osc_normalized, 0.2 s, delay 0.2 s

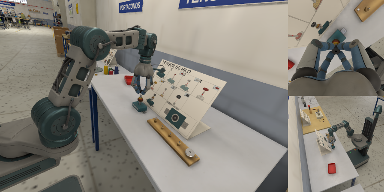R 586 -52 115, 0 0 -100, -99 16 0, 20, tips 0 -20 156, 19 0 156, 0 19 156, -20 0 156. Base. Camera 141 -557 415, 61 66 -44, 77 -63 12

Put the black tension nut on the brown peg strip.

[-0.022, -0.146, 0.023, -0.001, -0.003, -0.325, 0.93, 0.000, 0.000, 0.000, 0.000, 0.000, 0.000, 0.000, 0.000, 0.000, 0.000, 0.000, 0.000, 0.000, 0.000, 0.000]
